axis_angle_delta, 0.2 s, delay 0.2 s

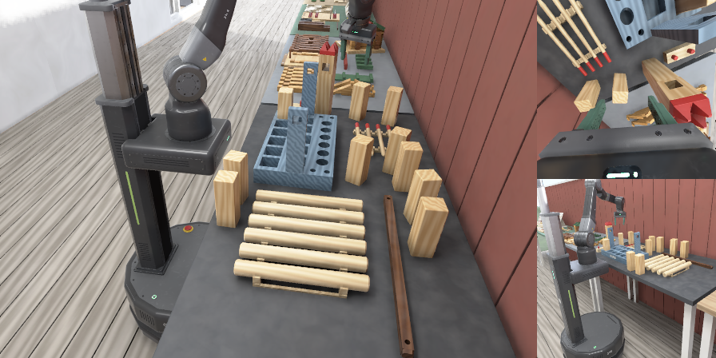R 583 277 1071, 5 24 -97, -93 37 5, 76. Base. Camera 487 -1086 1454, -12 82 -56, 99 15 1

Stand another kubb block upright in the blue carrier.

position: 4.2 6.0 -5.1; rotation: -0.82 0.22 -0.52 14.0
base: 0.0 0.0 0.0
